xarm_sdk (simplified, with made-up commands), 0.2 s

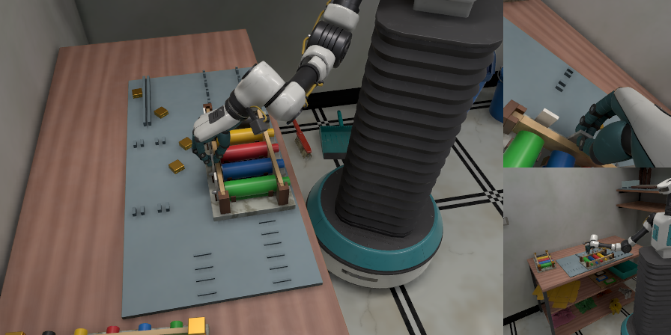R 573 -431 919, 2 -6 -100, 47 -88 6, 0, tips 15 40 124, 23 53 125, 6 54 125, -10 43 56, -22 42 51. Base. Camera 1183 -110 1621, -64 -23 -73, -34 94 -1
arm.set_servo_cartesian([573.0, -430.8, 918.8, 176.5, 0.5, 27.8])
arm.set_gripper_position(0)
arm.move_thumb(14.6, 39.6, 123.7)
arm.move_index(23.1, 52.9, 125.1)
arm.move_middle(6.3, 53.9, 124.7)
arm.move_ring(-9.9, 43.1, 56.0)
arm.move_little(-21.8, 41.8, 50.8)
base.move(0.0, 0.0, 0.0)

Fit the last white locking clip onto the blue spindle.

arm.set_servo_cartesian([569.6, -427.7, 907.5, 176.3, 0.7, 27.8])
arm.move_thumb(18.9, 62.0, 113.9)
arm.move_index(20.3, 40.4, 119.8)
arm.move_middle(5.5, 44.6, 120.5)
arm.move_ring(-10.0, 43.3, 56.0)
arm.move_little(-21.1, 41.0, 51.4)
